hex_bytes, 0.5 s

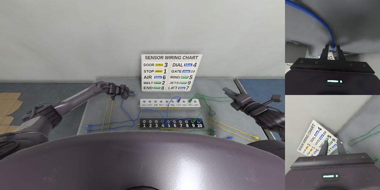R 482 461 286, -12 41 90, 70 68 -21, 28. L -80 692 408, 66 70 25, -36 1 93, 24. Base. Head 0 60. Camera 708, 0 87 50, 100 0 0

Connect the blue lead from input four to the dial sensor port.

7F5802801800800800BDB80180580F7FB81980AFF5800800800800800
